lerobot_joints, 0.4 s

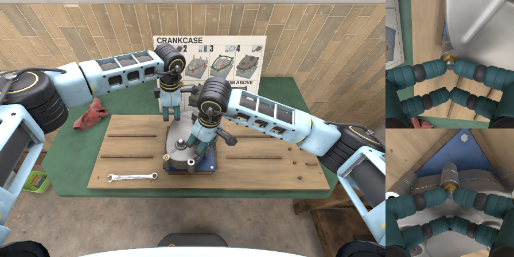R joints 58 25 -70 107 -119 97 113, 417 -34 105, 5 7 -100, -77 64 0, 5, tips 19 -10 109, 19 11 108, -19 7 109, -19 -8 108. L joints 84 17 -96 70 -95 85 -117, 536 80 105, -2 8 -100, -99 -16 0, 5, tips 19 10 109, 19 -11 108, -19 -7 109, -19 8 109. Torso joints 788. Base. Head 0 55. Camera 125 -1 607, 57 0 -82, 0 -100 0
{"right_j1.pos": 57.7, "right_j2.pos": 25.3, "right_j3.pos": -70.5, "right_j4.pos": 106.9, "right_j5.pos": -118.9, "right_j6.pos": 97.3, "right_j7.pos": 113.5, "right_grip.pos": 4, "right_thumb_x.pos": 18.5, "right_thumb_y.pos": -10.3, "right_thumb_z.pos": 108.6, "right_index_x.pos": 18.6, "right_index_y.pos": 10.7, "right_index_z.pos": 108.0, "right_middle_x.pos": -18.6, "right_middle_y.pos": 7.4, "right_middle_z.pos": 108.6, "right_ring_x.pos": -18.6, "right_ring_y.pos": -7.6, "right_ring_z.pos": 108.0, "left_j1.pos": 84.1, "left_j2.pos": 16.8, "left_j3.pos": -96.0, "left_j4.pos": 70.3, "left_j5.pos": -94.9, "left_j6.pos": 85.3, "left_j7.pos": -116.5, "left_grip.pos": 4, "left_thumb_x.pos": 18.6, "left_thumb_y.pos": 10.5, "left_thumb_z.pos": 108.7, "left_index_x.pos": 18.6, "left_index_y.pos": -10.6, "left_index_z.pos": 108.5, "left_middle_x.pos": -18.6, "left_middle_y.pos": -7.4, "left_middle_z.pos": 108.8, "left_ring_x.pos": -18.6, "left_ring_y.pos": 7.6, "left_ring_z.pos": 108.9, "t1.pos": 787.5, "forward.pos": 0.0, "left.pos": 0.0, "turn_left.pos": 0.0, "pan.pos": 0.0, "tilt.pos": 55.1}

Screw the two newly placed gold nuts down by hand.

{"right_j1.pos": 57.6, "right_j2.pos": 25.4, "right_j3.pos": -70.6, "right_j4.pos": 107.0, "right_j5.pos": -118.9, "right_j6.pos": 97.3, "right_j7.pos": 113.5, "right_grip.pos": 20, "right_thumb_x.pos": 18.5, "right_thumb_y.pos": -18.0, "right_thumb_z.pos": 109.0, "right_index_x.pos": 18.6, "right_index_y.pos": 18.9, "right_index_z.pos": 109.4, "right_middle_x.pos": -18.6, "right_middle_y.pos": 16.4, "right_middle_z.pos": 108.6, "right_ring_x.pos": -18.6, "right_ring_y.pos": -17.0, "right_ring_z.pos": 108.7, "left_j1.pos": 84.1, "left_j2.pos": 16.7, "left_j3.pos": -96.1, "left_j4.pos": 70.4, "left_j5.pos": -95.0, "left_j6.pos": 85.4, "left_j7.pos": -116.0, "left_grip.pos": 21, "left_thumb_x.pos": 18.6, "left_thumb_y.pos": 20.5, "left_thumb_z.pos": 108.6, "left_index_x.pos": 18.6, "left_index_y.pos": -17.8, "left_index_z.pos": 108.8, "left_middle_x.pos": -18.6, "left_middle_y.pos": -16.4, "left_middle_z.pos": 108.8, "left_ring_x.pos": -18.6, "left_ring_y.pos": 16.6, "left_ring_z.pos": 108.9, "t1.pos": 787.5, "forward.pos": 0.0, "left.pos": -0.1, "turn_left.pos": 0.0, "pan.pos": 0.1, "tilt.pos": 55.1}
